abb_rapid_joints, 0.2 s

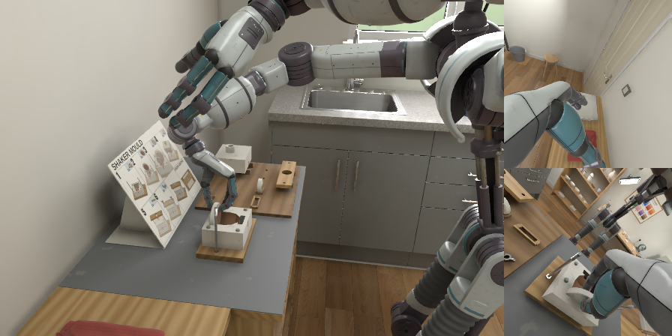R joints 97 17 -108 64 -52 88 34, 683 -4 117, 0 26 -97, -100 -3 -1, 17, tips 20 36 153, 28 73 155, 6 74 154. L joints 14 119 13 124 -106 80 -12, 601 499 607, 78 -4 -63, 19 -94 30, 119, tips 21 14 152, 30 -130 154, 6 -130 154. Torso joints 540. Base. Camera 345 1180 787, 18 -90 -41, -98 -20 1
T_ROB_R: MoveAbsJ [97.3,17.0,-108.3,64.3,-51.6,88.4,33.9], vmax, fine, tool0;
T_ROB_R: g_MoveTo 17.0;
T_ROB_R: Set_thumb [20.2,36.2,153.4];
T_ROB_R: Set_index [28.1,73.2,155.5];
T_ROB_R: Set_middle [5.5,73.8,154.3];
T_ROB_L: MoveAbsJ [14.0,119.2,12.8,124.3,-106.3,79.8,-12.0], vmax, fine, tool0;
T_ROB_L: g_MoveTo 119.0;
T_ROB_L: Set_thumb [21.4,13.5,151.9];
T_ROB_L: Set_index [29.9,-129.6,153.6];
T_ROB_L: Set_middle [5.8,-130.1,154.5];
Set_torso [539.8];
Set_base [0.0,0.0,0.0];

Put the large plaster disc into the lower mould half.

T_ROB_R: MoveAbsJ [99.9,18.9,-107.5,67.8,-51.2,89.3,36.1], vmax, fine, tool0;
T_ROB_R: g_MoveTo 34.5;
T_ROB_R: Set_thumb [21.2,27.1,153.4];
T_ROB_R: Set_index [29.1,85.2,154.5];
T_ROB_R: Set_middle [5.5,83.8,154.3];
T_ROB_L: MoveAbsJ [13.9,119.3,12.8,124.4,-106.3,79.8,-11.9], vmax, fine, tool0;
Set_base [0.1,0.1,0.0];
